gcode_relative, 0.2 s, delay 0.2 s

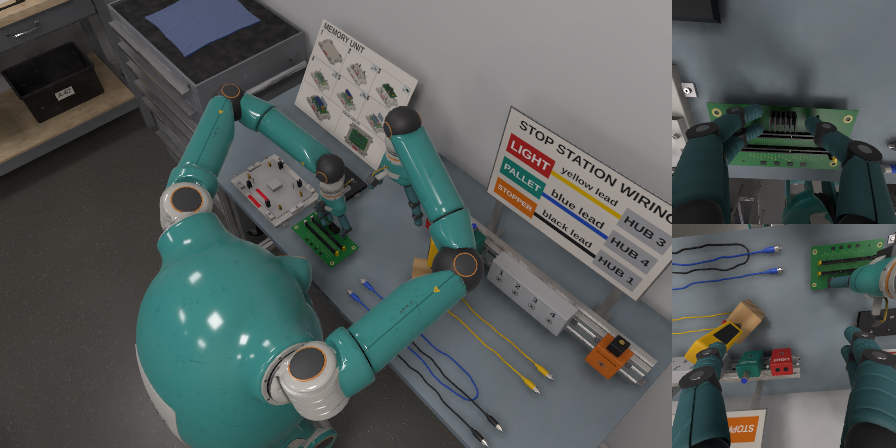R 439 18 260, 0 0 -100, 0 100 0, 126, tips 0 -75 146, 12 74 147, -12 74 147. L 374 186 38, 0 0 -100, 4 -100 0, 46, tips 0 32 146, 12 -31 147, -12 -31 147. Base. Camera -109 -533 1206, 34 50 -80, 79 -61 -4

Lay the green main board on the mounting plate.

T2 G91 G1 X0.0 Y0.0 Z0.0 A0.0 B0.0 C0.0 S43.9
T2 M100 (thumb) 0.0 -1.7 -0.3
T2 M100 (index) 0.0 2.6 0.0
T2 M100 (middle) 0.0 3.1 0.0
